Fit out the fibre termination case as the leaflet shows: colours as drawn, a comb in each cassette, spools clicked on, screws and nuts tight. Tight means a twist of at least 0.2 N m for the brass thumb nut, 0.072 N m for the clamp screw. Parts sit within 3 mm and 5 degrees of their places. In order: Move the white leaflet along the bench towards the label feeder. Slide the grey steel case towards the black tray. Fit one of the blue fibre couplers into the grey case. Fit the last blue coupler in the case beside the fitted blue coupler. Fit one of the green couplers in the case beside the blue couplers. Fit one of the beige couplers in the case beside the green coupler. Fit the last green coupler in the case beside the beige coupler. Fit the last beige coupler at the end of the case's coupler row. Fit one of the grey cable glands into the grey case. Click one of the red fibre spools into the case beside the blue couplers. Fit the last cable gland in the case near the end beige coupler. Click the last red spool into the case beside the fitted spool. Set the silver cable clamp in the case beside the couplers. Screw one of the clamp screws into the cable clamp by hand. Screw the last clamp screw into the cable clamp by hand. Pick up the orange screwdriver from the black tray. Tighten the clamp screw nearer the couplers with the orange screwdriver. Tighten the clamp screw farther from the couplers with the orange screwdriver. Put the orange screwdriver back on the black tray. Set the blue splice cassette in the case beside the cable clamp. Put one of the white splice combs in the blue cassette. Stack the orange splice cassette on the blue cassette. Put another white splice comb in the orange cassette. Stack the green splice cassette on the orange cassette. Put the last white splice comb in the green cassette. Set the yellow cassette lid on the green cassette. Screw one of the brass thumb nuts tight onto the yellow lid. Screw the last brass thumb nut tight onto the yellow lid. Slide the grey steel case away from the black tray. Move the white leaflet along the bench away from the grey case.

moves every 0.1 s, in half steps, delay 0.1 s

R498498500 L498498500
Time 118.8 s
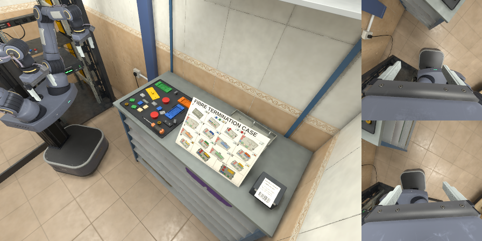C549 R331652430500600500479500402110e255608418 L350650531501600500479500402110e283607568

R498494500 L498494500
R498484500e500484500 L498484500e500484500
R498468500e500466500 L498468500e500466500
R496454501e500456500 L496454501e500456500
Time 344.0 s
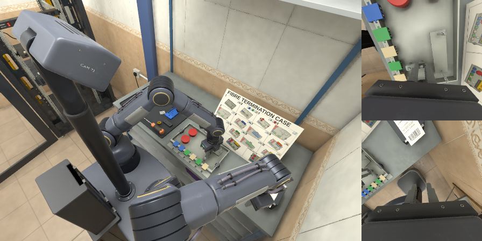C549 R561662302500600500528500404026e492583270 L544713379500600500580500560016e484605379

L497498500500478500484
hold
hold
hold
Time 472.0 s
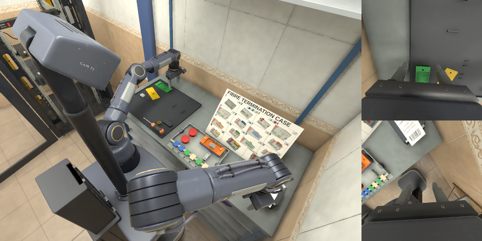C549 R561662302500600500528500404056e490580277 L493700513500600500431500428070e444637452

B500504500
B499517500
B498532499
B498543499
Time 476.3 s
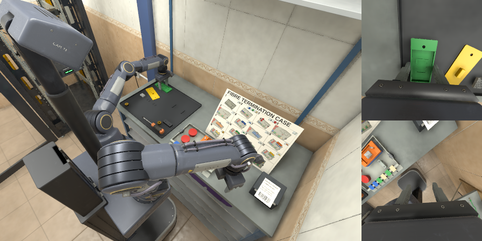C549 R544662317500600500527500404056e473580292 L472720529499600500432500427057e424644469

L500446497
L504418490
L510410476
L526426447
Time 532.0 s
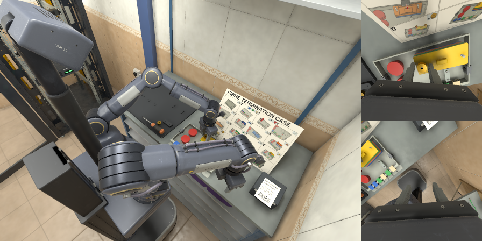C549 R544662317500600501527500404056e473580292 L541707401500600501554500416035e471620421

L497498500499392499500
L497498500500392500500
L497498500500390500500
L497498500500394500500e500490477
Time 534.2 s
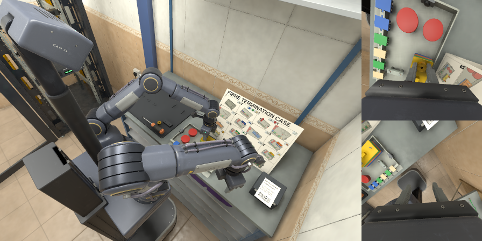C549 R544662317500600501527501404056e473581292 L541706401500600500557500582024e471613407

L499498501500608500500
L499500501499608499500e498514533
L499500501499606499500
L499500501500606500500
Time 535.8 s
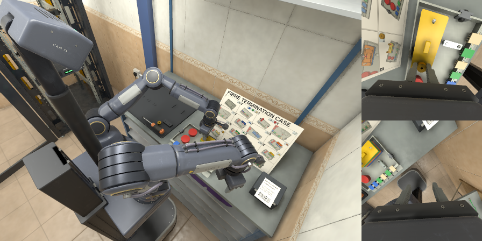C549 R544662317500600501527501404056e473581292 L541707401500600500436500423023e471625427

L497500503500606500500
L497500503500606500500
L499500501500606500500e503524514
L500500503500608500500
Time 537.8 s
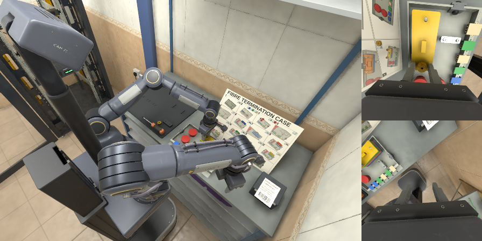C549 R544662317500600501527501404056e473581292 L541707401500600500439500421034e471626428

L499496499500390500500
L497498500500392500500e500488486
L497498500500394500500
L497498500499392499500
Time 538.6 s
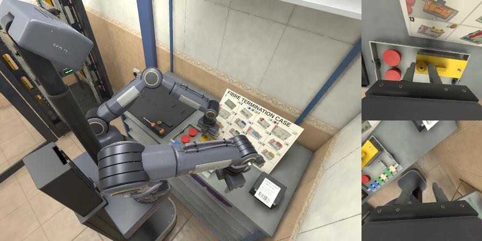C549 R544662317500600501527501404056e473581292 L541707401500600500583500444034e471618419

L497498500500392500500
L497498500500394500500
L497498500500394500500e500488477
L497498500501392499500
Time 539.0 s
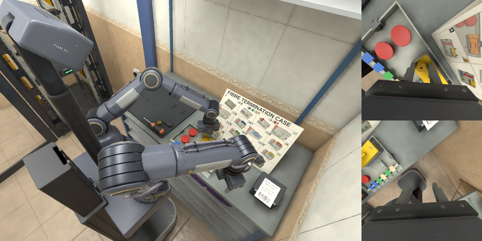C549 R544662317500600501527501404056e473581292 L541707401500600500598500520034e471616414

L497498500501390499500
L497498500500392500500
L497498500500402500500e502494479
L497498500500436500500
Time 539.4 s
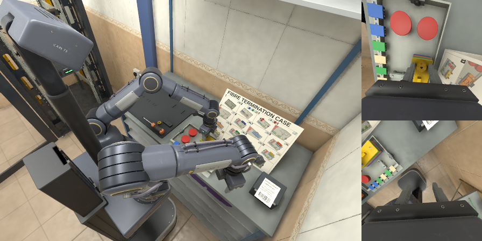C549 R544662317500600501527501404056e473581292 L541707401500600500553500585034e471613408

L497498500500476500480
hold
L497500500500502500500
hold
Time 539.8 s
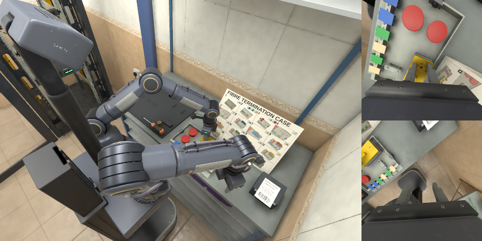C549 R544662317500600501527501404056e473581292 L541706401500600500536500593025e471612407

hold
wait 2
L499500501501546499500
L497500500500590500500
L499500501500606500500
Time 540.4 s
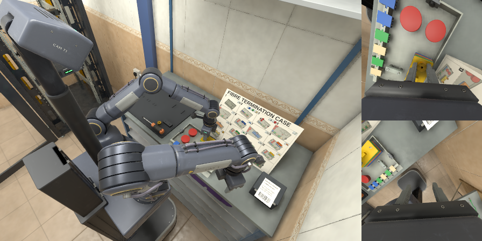C549 R544662317500600501527501404056e473581292 L541706401500600500549500587024e471613408

L499500501500608500500
L497500503500610500500e500516534
L499500501500610500500
L499500501500608500500
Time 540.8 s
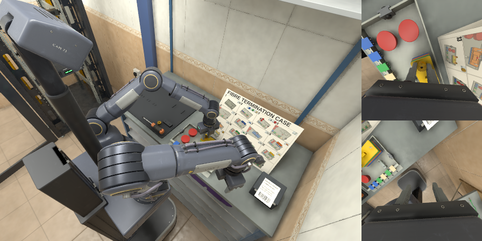C549 R544662317500600501527501404056e473581292 L541707401500600500597500526024e471615413

L500500503500610500500
L500500503500608500500
L500500503500606500500
L500500503500608500500e500522528
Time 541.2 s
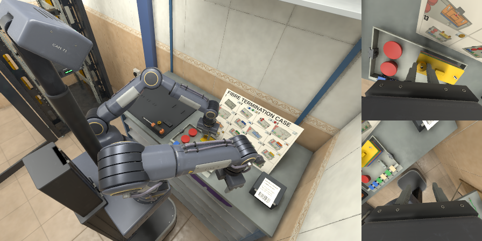C549 R544662317500600501527501404056e473581292 L540707401501600500586500448024e471618418

L500500503500608500500
L500500503500608500500
L501500501500606500500
L501500501499610499500
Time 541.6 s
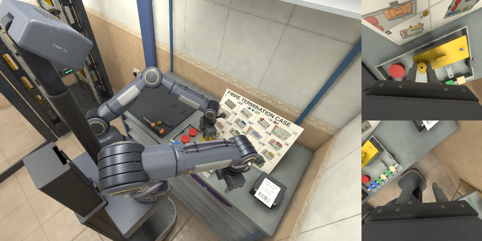C549 R544662317500600501527501404056e473581292 L540707401500600500523500403024e470622424

L501500501499608499500e500522523
L501500501499608499500
L500500500499608499500
L500500500500606500500
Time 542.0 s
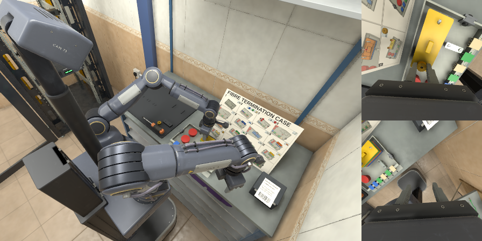C549 R544662317500600501527501404056e473581292 L540707401500600500444500417024e470625428

L500500500500608500500e501522516
L500500500500610500500
L500500500499608501500
L500500500499606501500
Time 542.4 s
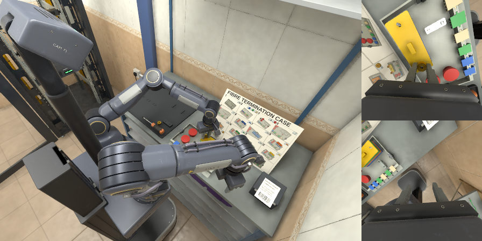C549 R544662317500600501527501404056e473581292 L541707401501600501402501483024e470629431

L499500499500608500500e501522513
L499500499500606500500
L499500499500602500510
L497500500500566500500
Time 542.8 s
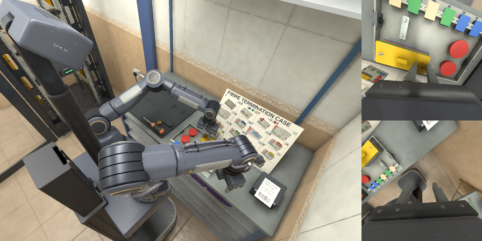C549 R544662317500600501527501404056e473581292 L541707401500600500413500550024e471633433

L497500500500518500500
L497500500500460500500
L497500500500414500500e500492494
L497500500500396500500
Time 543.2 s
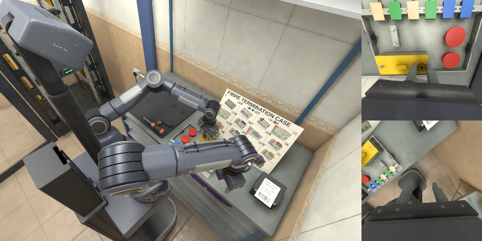C549 R544662317500600501527501404056e473581292 L541707401500600500429500570024e471633433

L497500500500390500500
L499500499500392500500e499486490
L499498499500392500500
L497498500501392499500
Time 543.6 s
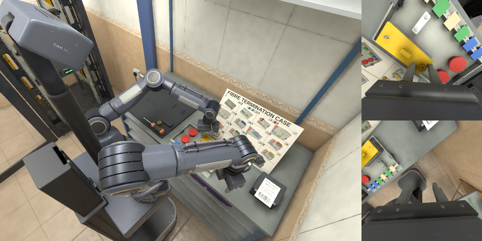C549 R544662317500600501527501404056e473581292 L541707401500600500400500499034e471630431

L497496500501392499500e499484490
L496496499500390500500
L497500500500390500500
L497500500500394500500
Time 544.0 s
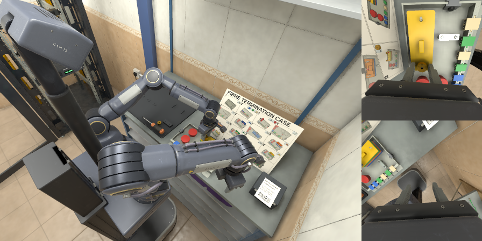C549 R544662317500600501527501404056e473580292 L541707401500600500432500426034e471627428

L497498500500392500500
L497496500500394500500
L497498500501392499500e499486484
L497498500501392499500
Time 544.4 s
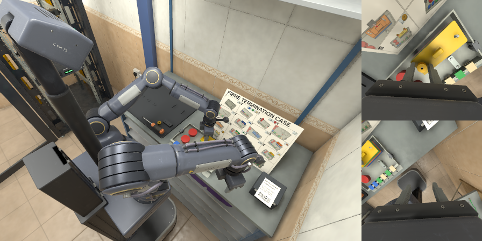C549 R544662317500600501527501404056e473580292 L541707401500600500496500400034e471622424

L496498499499392499500
L499498499499394499500
L497500500500394500500
L497498500500390500500e502488479
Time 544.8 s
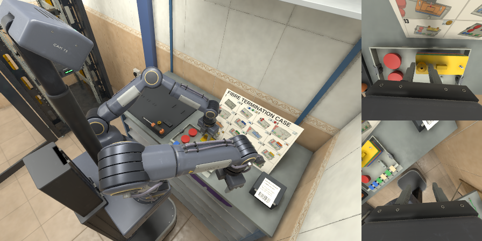C549 R544662317500600501527501404056e473581292 L541707401501600500576500435034e471619420

L497496500500392500500
L497498500500392500500
L497498500501394499500
L497498500501392499500e502488476
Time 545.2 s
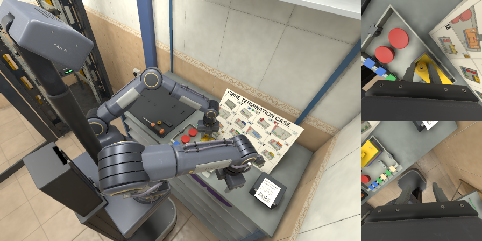C549 R544662317500600501527500404056e473581292 L541707401500600500599500510034e471616415

L497498500500394500500
L499500501500394500500
L499500501500398500500
L497498500500436500500
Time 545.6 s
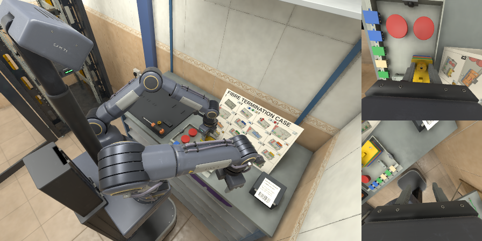C549 R544662317500600501527500404056e473581292 L541707401500600500562500579034e471613409

L497498500501478499480
L497498500
L497498500500502500500
hold
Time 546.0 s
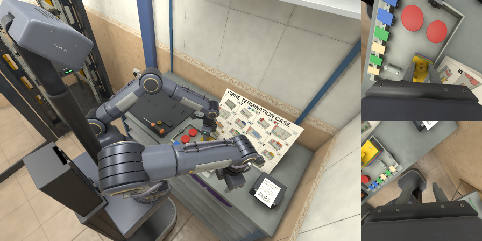C549 R544662317500600501527501404056e473581292 L541707401501600501537499593034e471612406

hold
hold
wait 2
L497498500500546500500
L497498500500590500500e498510530
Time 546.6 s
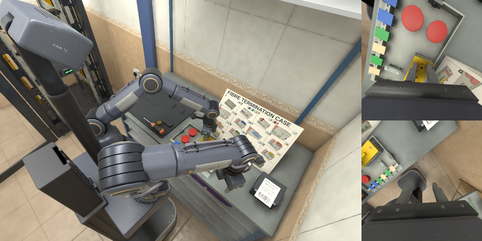C549 R544662317500600501527501404056e473581292 L541707401500600500537500593024e471613406

L499498501500606500500
L499498501500608500500
L497498503500608500500
L497498503499608501500
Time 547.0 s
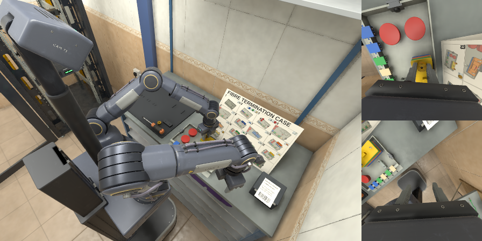C549 R544662317500600501527501404056e473581292 L541707401501600501590499544024e471615412

L499498501499606501500
L499500501500608500500e500520531
L499500501500606500500
L499500501500606500500
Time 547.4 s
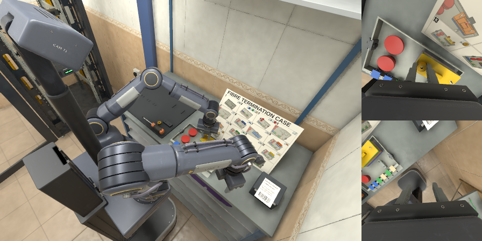C549 R544662317500600501527501404056e473581292 L541707401500600500594500465024e471618418

L500500503500608500500
L500500503500608500500
L500500503500608500500
L500500503499608499500e501522524
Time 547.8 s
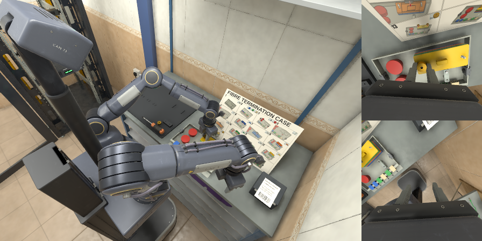C549 R544662317500600501527501404056e473581292 L540707401500600500539500408024e471621423

L500500503499608499500
L500500500499608499500
L500500500500608500500
L500500500499610499500e501522518
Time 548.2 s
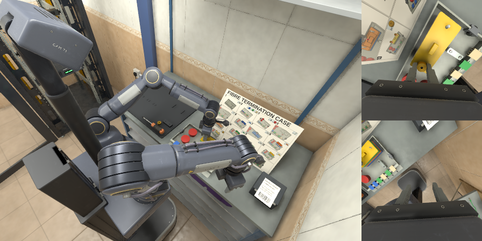C549 R544662317500600501527501404056e473581292 L540707401500600500461500408024e471625427

L500500500499608499500
L500500500500608500500
L500500500500608500500e504524513
L500500500500608500500
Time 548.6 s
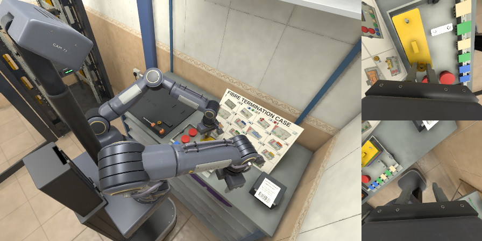C549 R544662317500600501527501404056e473581292 L541707401500600500406501465024e471629430

L500500500500610500500
L497500500500608500500
L497500500500606500500e501518510
L497500500500606500500
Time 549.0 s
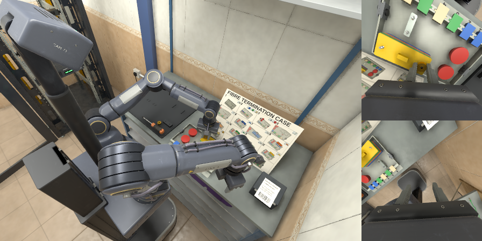C549 R544662317500600501527501404056e473581292 L541707401501600500410500543024e471632432

L497500500500578500500
L497498500500478500500
hold
hold
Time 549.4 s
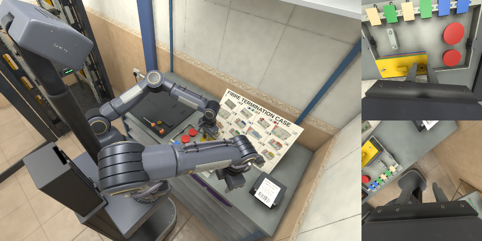C549 R544662317500600501527501404056e473581292 L541707401501600500433500575024e471634433

hold
hold
L497498500500516500500
L497498500500532500500e500510506
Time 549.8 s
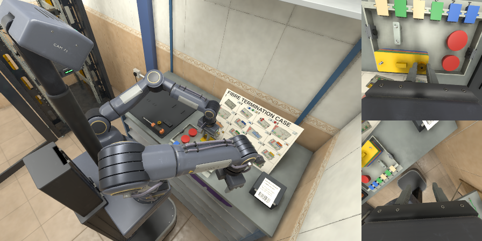C549 R544662317500600501527501404056e473581292 L541707401501600500427500568023e471633433

L497498500500526500500
L497498500500512500500
hold
hold
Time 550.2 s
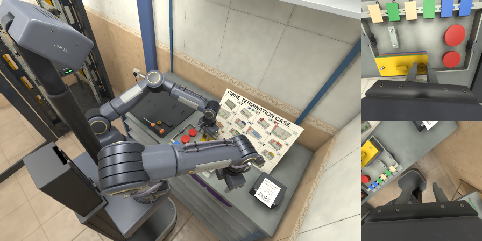C549 R544662317500600501527501404056e473580292 L541707401501600500438500578023e471634434

L497498500500504500510
hold
hold
hold
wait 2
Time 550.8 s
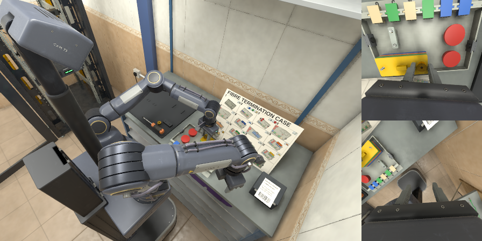C549 R544662317500600501527501404056e473580292 L541707401501600500439500579033e471634434

hold
hold
L497484500
L497468500
L497458500
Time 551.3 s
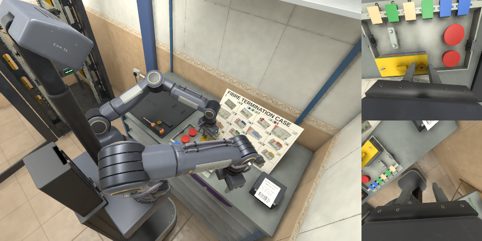C549 R544662317500600501527501404056e473580292 L541707401500600500439500579033e471634434

L497460500500492500504
L497474500500456500500
L497490500500416500500e499488493
L497498500501396499500e499488493
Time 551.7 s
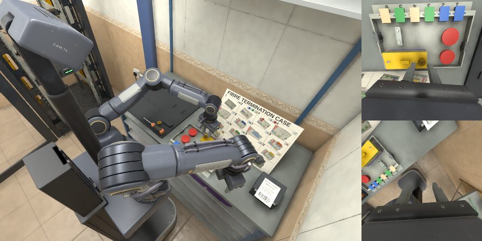C549 R544662317500600501527501404056e473580292 L541699401501600500429500570037e470630432

L497500500501394499500
L497498500500394500500
L497498500499392499500
L497498500499396499500
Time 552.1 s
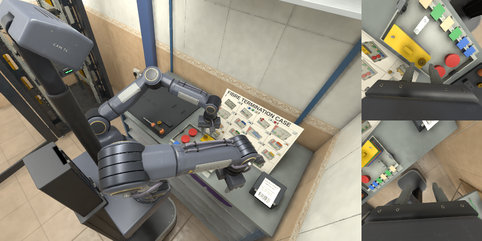C549 R544662317500600501527501404056e473580292 L541699401501600501400501509037e469626430

L496498499500394500500e499488490
L497498500500394500500
L494498503500398500500
L474498514500428500500
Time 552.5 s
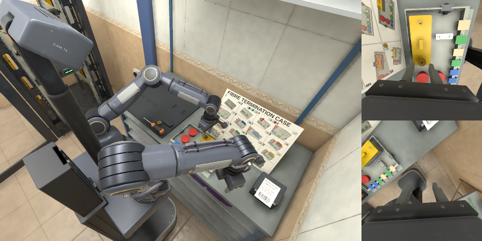C549 R544662317500600501527501404056e473580292 L541699401501600500431501427037e469623428

L450498526500456500500
L430498540500468500500
L419498546500466500500e434462545
L413498549500462500500
